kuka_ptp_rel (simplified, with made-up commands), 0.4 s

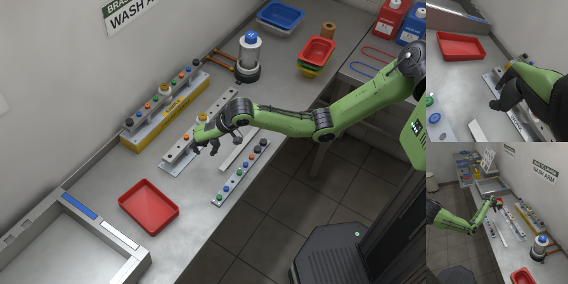R joints 29 9 86 -78 12, 634 -240 98, 0 0 -100, 97 -24 1, 17, tips 15 24 125, 15 70 125, 6 43 72, -10 40 65. Torso joints 776. Base. Camera 736 567 1183, -10 -61 -79, -99 14 1

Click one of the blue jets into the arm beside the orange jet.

PTP_REL {A1 -7.64, A2 -7.03, A3 8.13, A4 0.27, A5 -10.56}
GRIP(16.8)
SET_middle({middle_x 0.1, middle_y 1.2, middle_z 2.0})
